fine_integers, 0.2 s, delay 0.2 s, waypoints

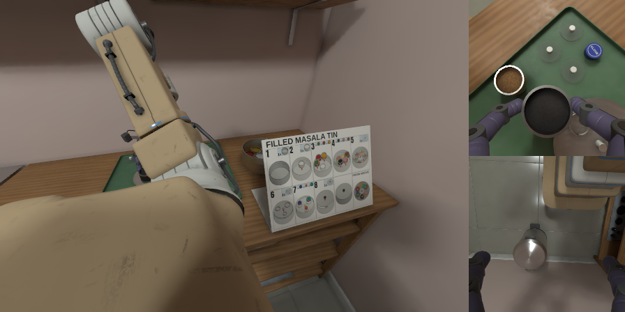R 273 -213 125, 0 0 -100, 0 100 0, 126, tips 0 -74 146, 0 74 147. L -151 587 128, -29 -32 -90, -75 67 1, 50, tips 0 34 146, 0 -33 146. Base. Head 75 35. Camera 43 86 501, 22 79 -58, 96 -27 0
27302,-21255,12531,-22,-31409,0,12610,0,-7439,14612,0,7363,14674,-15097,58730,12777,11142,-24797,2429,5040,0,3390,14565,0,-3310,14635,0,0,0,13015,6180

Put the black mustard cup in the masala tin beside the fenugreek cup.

27373,-21185,12529,-20,-31410,-17,12610,0,-7436,14613,0,7360,14675,-10502,59770,14739,12128,-24435,2740,3543,0,2239,14303,0,-1535,14251,0,35,-6,12986,6193
